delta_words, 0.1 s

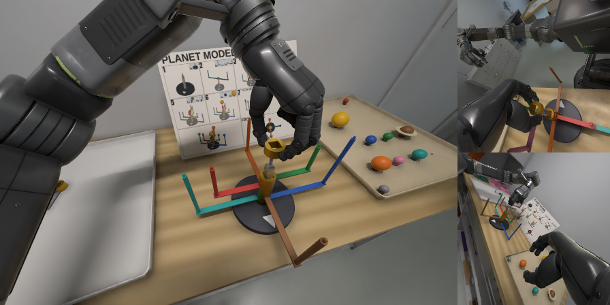R 486 106 113, -25 95 18, -78 -31 55, 42, tips 15 18 124, 24 75 125, 6 75 125, -10 40 66, -21 39 60. L 67 165 182, 0 100 0, -80 0 60, 24, tips 14 -28 124, 24 -66 125, 6 -66 125, -10 -43 56, -22 -41 51. Base. Head 6 23. Camera 1117, -3 70 71, 100 4 0

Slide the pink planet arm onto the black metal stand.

R right 0 tipaway 0 close 1t500500500i500500500m500500500r500500501l500500500 L right 1 down 19 away 2 tipnear 1 close 15t502475491i498513496m500514494r500500500l501500500 B500500500
